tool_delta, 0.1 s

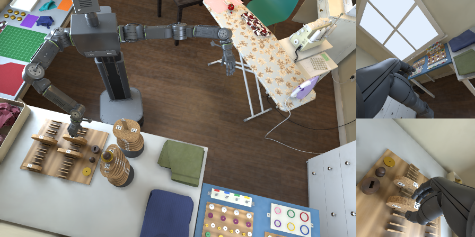R -529 1387 520, -2 99 16, -48 13 -87, 28, tips 13 19 104, 18 59 105, 3 60 105, -11 60 102, -23 61 91. L 377 1078 845, 7 95 -29, -24 30 92, 81, tips 13 10 103, 18 -89 104, 3 -90 105, -11 -90 102, -24 -88 86. Base. Camera 1569, 7 90 42, 100 -8 0

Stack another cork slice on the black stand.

R481523512494486481499t500500500i500500500m500500500r500500500l500500500 L500500500 B500500500
